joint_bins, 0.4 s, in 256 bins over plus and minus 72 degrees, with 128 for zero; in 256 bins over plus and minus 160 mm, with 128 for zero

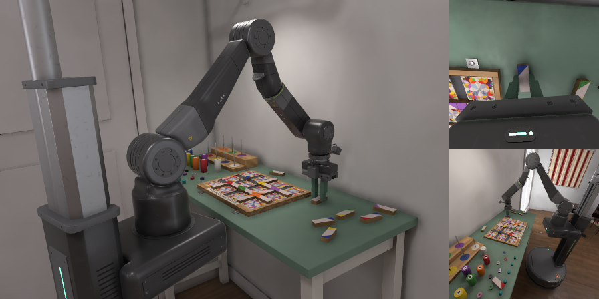R joints 13 56 80 0 44 -4, 576 -182 19, 0 0 -100, -15 -99 0, 21. Torso joints 475. Base. Camera -456 -707 478, 72 66 -24, 66 -75 -6

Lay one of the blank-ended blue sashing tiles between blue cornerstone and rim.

120 121 131 130 132 155 0 128 128 128 128
